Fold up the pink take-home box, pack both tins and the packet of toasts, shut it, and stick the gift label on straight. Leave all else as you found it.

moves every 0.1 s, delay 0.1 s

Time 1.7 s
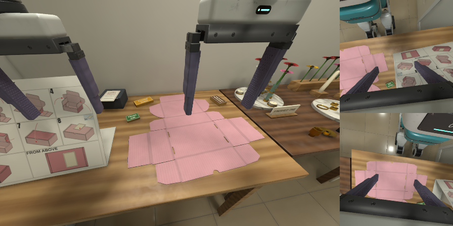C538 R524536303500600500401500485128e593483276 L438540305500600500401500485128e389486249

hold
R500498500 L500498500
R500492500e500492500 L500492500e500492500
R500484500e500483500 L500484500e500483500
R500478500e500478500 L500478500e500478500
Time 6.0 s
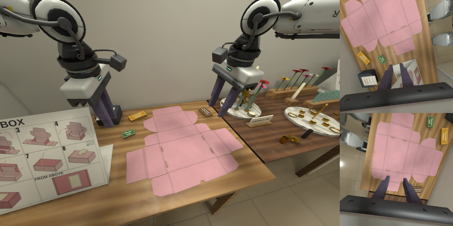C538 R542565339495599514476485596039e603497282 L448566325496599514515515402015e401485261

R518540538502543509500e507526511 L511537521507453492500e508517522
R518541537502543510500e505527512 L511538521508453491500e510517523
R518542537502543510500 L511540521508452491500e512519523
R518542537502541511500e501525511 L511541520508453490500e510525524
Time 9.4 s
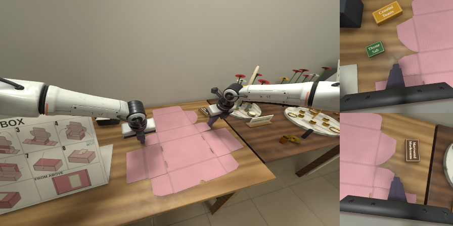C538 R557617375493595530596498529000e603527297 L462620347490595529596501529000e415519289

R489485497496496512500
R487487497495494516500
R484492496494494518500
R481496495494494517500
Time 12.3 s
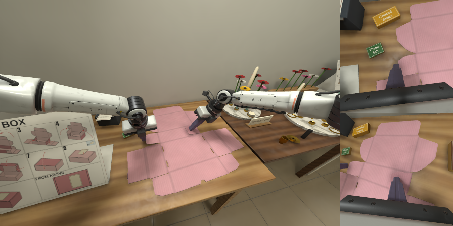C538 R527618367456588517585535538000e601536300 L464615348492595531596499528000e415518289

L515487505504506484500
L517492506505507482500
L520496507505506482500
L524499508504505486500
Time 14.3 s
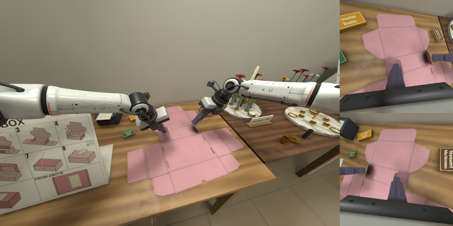C538 R533604367456588517586535538000e604531296 L490607355528588538592464516000e414524290

R517478472497500500500 L484473490
R509489479498500499500 L489483493e483502493
R503497492e503495496 Le486520499
Le490529502
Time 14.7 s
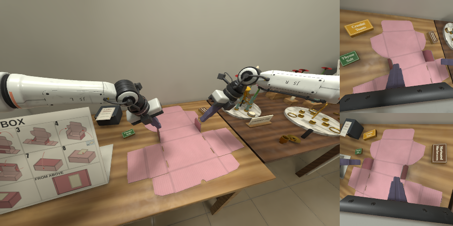C538 R538594359457589515586536537000e611527289 L485597352528588538592464515000e406518286

Le493529502
Le494529501
Le496530501
R500500499 L501500500500500500540e498529501
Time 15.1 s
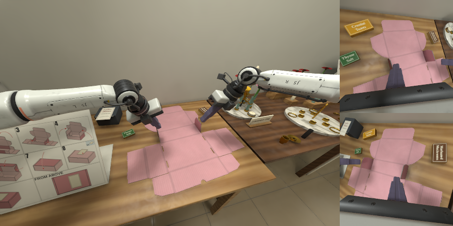C538 R538595359457589514586535537000e611526289 L484598352528588538592464516000e403530286

R498502482498500500500 L505495494498499503540e507514504
R496504459496500499500 L511489487495498507540
R496504447495500499500 L521488485493497510540
R495504444494500499500 L528494486491497512540
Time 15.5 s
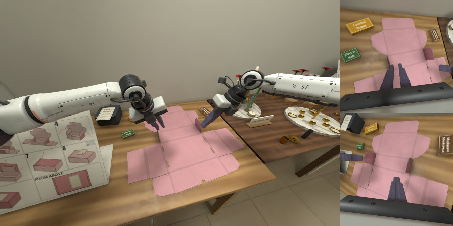C538 R537596347458590511586536536000e614526286 L488595348521592534594471519028e406536288

R495504444494500498500 L532499488491496512540
R495504445494500498500e512499483 L532499489491496512533
R494504445494500498500 L531504490492497511500
R494504445494500499500 L530512492493498509500
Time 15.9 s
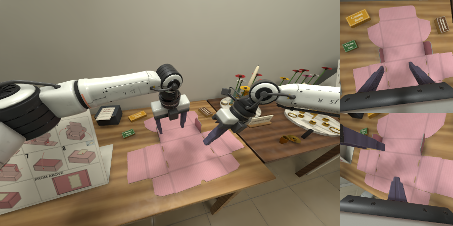C538 R534597323460592504587537532000e621527277 L501594343502598521596492527090e430530294

R496509446493499498500 L525522496496498505500
R499515447492499498500 L519529501
R503526453492500498500 L514533504
R507534461492500498500 L513533505
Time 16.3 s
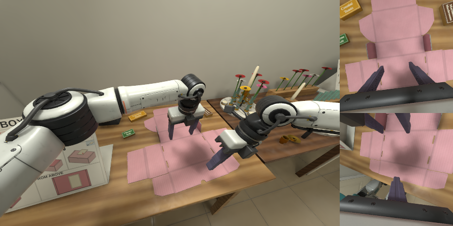C538 R533603300463593495588537529000e625529271 L511604342495599516596500529090e448534294

R506526476 L509523503
R503511491 L503509502
R500502498499500500500e499495501
Re499495502
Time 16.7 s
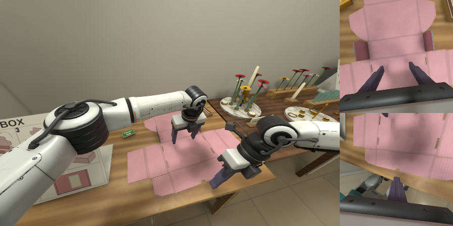C538 R535611291464593490589538527000e627533268 L514612343495599516596500529090e453539293

R500499501
hold
hold
R499500502500499500500 L498500501 B500500498
R498500503 L496500501 B499500495
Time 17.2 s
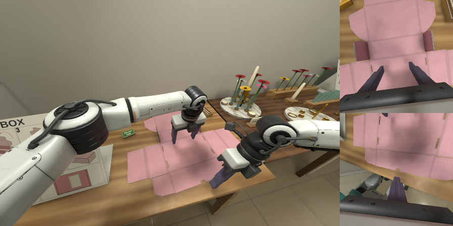C538 R535611291464593489589538526000e626532269 L514612343495598517596500529090e453539293

R497500503500499500500 L495500502500499500500 B498500491
R496500503500499500500 L494500503 B497500487
R495500505500498500500 L492500504500498501500 B497500483
R494500507500498500500 L490500504500498501500 B497500481
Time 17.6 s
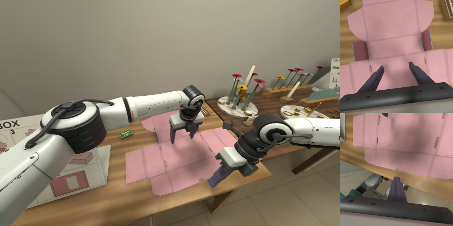C538 R534611293464593489588538528000e625531271 L512612344495598517595499530090e451539294

R492500507500497500500 L487500505500497500500 B496500480
R490500507500497500500 L485500505500497500500 B496500480
R489500507500497500500 L484500504500497500500 B496500480
R490501507500496500500 L483500504500496500500 B497500482
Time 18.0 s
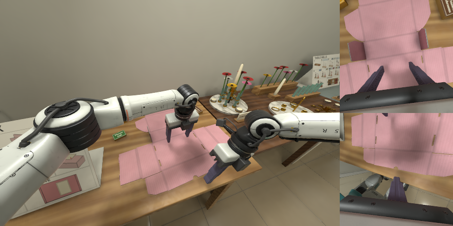C538 R530611296465593487587538531000e621530277 L507612346494598516594500534090e448539294

R490500506500496500500 L483500503500496500500 B497500485
R490500505501497500500 L485500502500497500500 B498500488
R491500504501498500500 L487500501500497500500 B498500492
R493500503500498500500 L490500501
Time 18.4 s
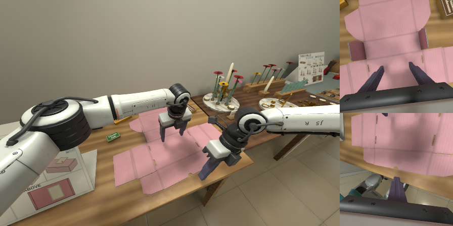C538 R526611298466593485585537536000e617528283 L500612347493598516592500539090e442539295

R494500502500498500500 L491500500500498500500
R495500501 L493500500
R497500501500499500500 L495500500
hold
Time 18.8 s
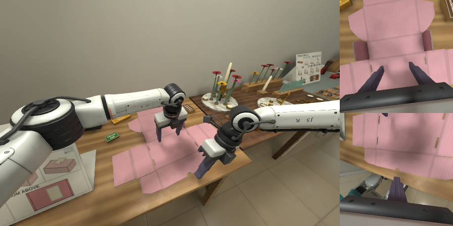C538 R523611299466593485585537538000e614528286 L496612347493598516591500542090e438538295

hold
R502512502 L502511501
R503522504 L504522502
R502522504 L503524502
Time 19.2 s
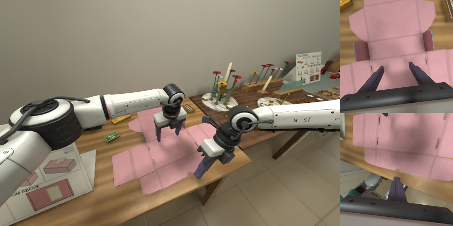C538 R523613300466593484584537539000e614529287 L495613347493598516591500541090e438539295

R500516503500501500500 L501519501
R499509504 L500513499
R497503507 L501513497
R495502511 L501514497
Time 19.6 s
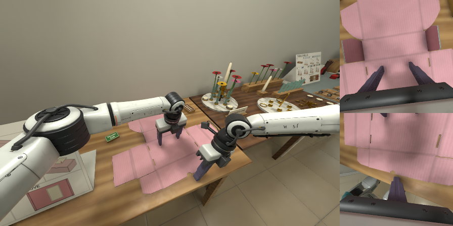C538 R524620301466593484585537538000e613532289 L496620348492598517591500541090e440543295

R495501511
R496500507
R498498507
R498495508
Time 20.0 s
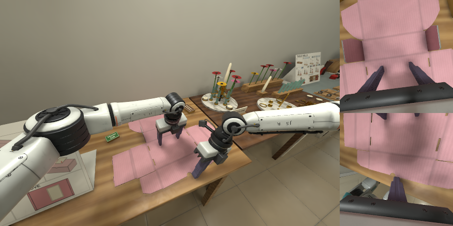C538 R522620304467593483585537538000e611532291 L496620349492598517591500541090e440543295

R498492507
R498488508
R497486509
R496483511
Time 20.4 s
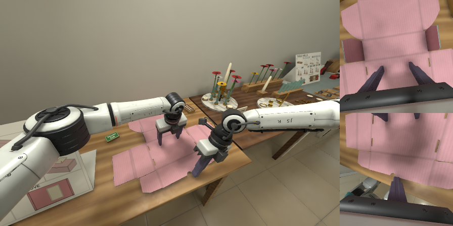C538 R522618304467593483585537538000e611531291 L496620349492598517591500541090e440543295

R495480513
R494479516504500502500e501490498
R493480519507500503500e501490497
R491483523511501506500e505492493
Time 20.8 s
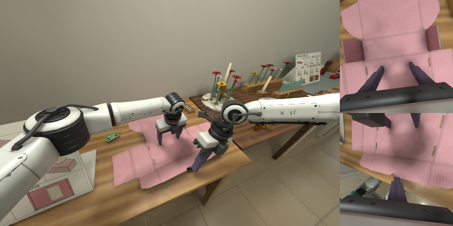C538 R521610306467593484584537538000e610528291 L496620349492598517591500541090e440543295

R489487526516501508500e511497489
R488492529519500509500
R488497531519500509500
R488505530517500508500
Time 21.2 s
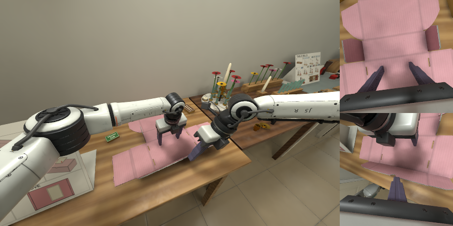C538 R517603315458591502581537546000e614526287 L496620349492598518591500541090e440543296

R489512528515501507500
R490518524509501504500
R490517523
R490516522
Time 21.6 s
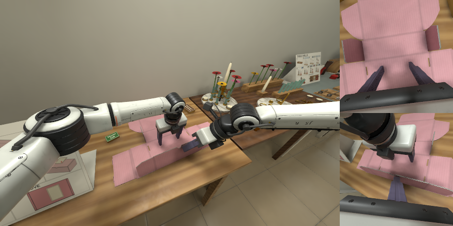C538 R512606326449583521578534553000e615529287 L496620348492598517591500541090e440543295

R491516521e483501516
R492516520498500499500
R492517519497500498500
R493521518497500498500 L502514497498500499500
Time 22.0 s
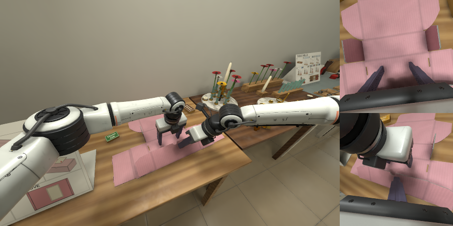C538 R509611333449584520578534553000e608530293 L496619349492598517591500542090e440543295

R499502503499500500500 L500503502499500500500
L498503504
hold
R501505498
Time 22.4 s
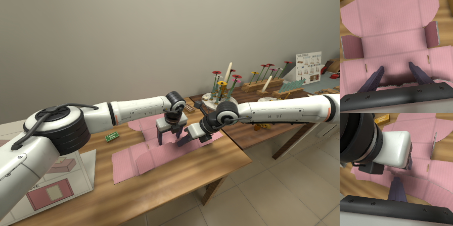C538 R508611335449584519577535553000e607530293 L496619348492598517591500542090e441542295

R501505498499500499500
hold
hold
L496501506
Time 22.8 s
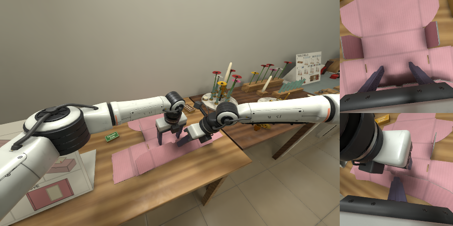C538 R508611335449584519578535553000e607530293 L496619348492598517591500542090e441543295

L493501510500499500500
L495505508
R501506499499500499500 L498508503
R500512502500500499500 L500510501
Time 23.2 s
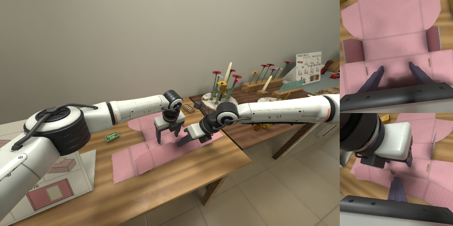C538 R508611335449584519578535553000e607530293 L495619351492598516590500543090e441543295

R499518505501500499500 L500512501
R499521506
R499523506497500498500
R499525506
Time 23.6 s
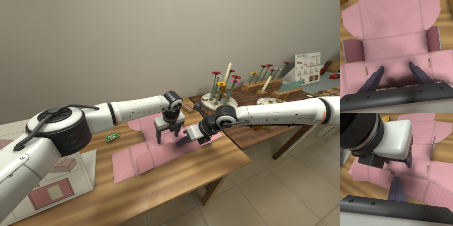C537 R507613337448583522577534554000e607532295 L494620352492598517590500543090e441543296

R499526506
hold
R500523505
hold
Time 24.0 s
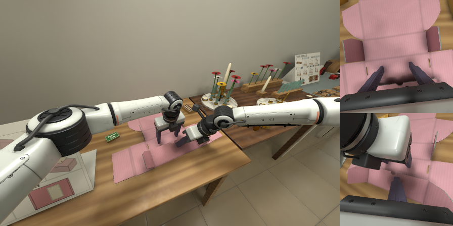C537 R507616338449583521577534553000e605533296 L494620352492598517590500543090e441543296

hold
hold
hold
R504496497500500499500e504493496
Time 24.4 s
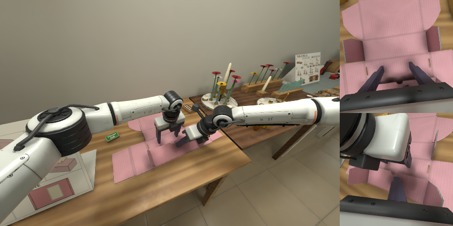C537 R507616338449584520577534553000e605533297 L494620352492598517590500543090e441543296

R510475490
R521463485
R533462483501500500500 L500512501
R542470484
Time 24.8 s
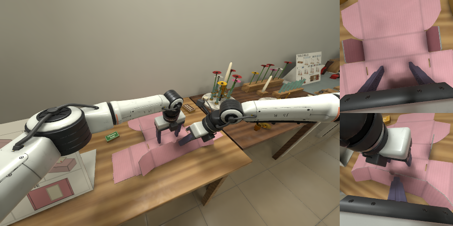C538 R511606333450584520578534553000e611528290 L495619351492598516590500543090e441543295

R547478485499500498500
R552489491495501495500
R554501496493501493500
R549517499493501493500e510506481
